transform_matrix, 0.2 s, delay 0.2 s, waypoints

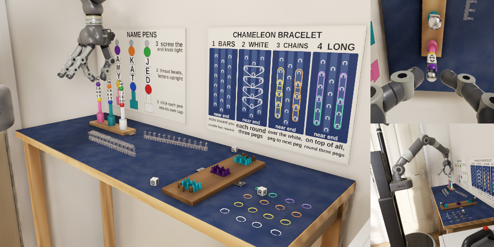R 647 267 188, 0 0 -100, -99 12 0, 21, tips 0 -24 176, 30 125 157, 0 21 178, -30 123 159. Base. Camera -156 -706 336, 78 57 -26, 59 -81 0
matrix: -0.122 -0.993 -0.002 0.647 -0.993 0.122 0.005 0.267 -0.004 0.002 -1.000 0.188; gripper: 0.021; thumb: 0.000 -0.024 0.176; index: 0.030 0.125 0.157; middle: 0.000 0.021 0.178; ring: -0.030 0.123 0.159
base: 0.000 0.000 0.000

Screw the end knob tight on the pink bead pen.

matrix: -0.128 -0.992 0.000 0.646 -0.992 0.128 0.006 0.267 -0.006 0.001 -1.000 0.187; gripper: 0.014; thumb: 0.000 -0.019 0.176; middle: 0.000 0.016 0.178; ring: -0.030 0.124 0.158
base: 0.000 0.000 -0.001
